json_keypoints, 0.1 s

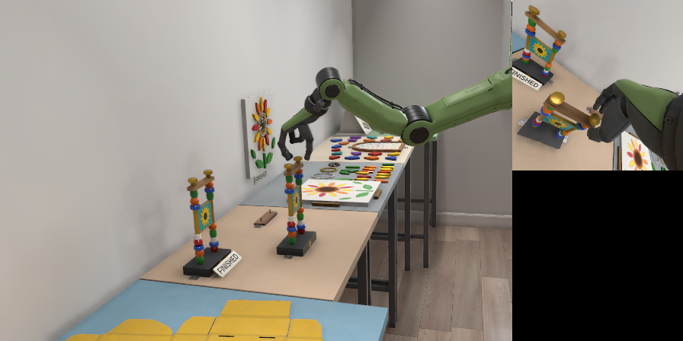R 535 -607 252, -13 -5 -99, 38 -93 0, 38, tips 15 21 124, 24 73 125, 6 74 125, -10 40 65. Base. Camera 1554 459 554, -62 -76 -22, -77 64 -6
{"arm": {"points": [550.1, -600.5, 371.2, 523.6, -579.9, 252.4, 545.5, -633.6, 252.4], "thumb": [15.0, 20.7, 124.1], "index": [23.6, 73.5, 125.0], "middle": [6.2, 74.0, 124.8], "ring": [-10.1, 40.2, 65.1]}, "base": [0.0, 0.0, 0.000]}

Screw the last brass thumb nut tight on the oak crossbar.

{"arm": {"points": [550.3, -601.3, 367.2, 524.4, -582.0, 248.4, 544.9, -632.7, 248.3], "thumb": [15.0, 21.9, 124.4], "index": [23.6, 71.2, 125.3], "middle": [6.0, 71.5, 125.1], "ring": [-10.1, 40.2, 66.1]}}
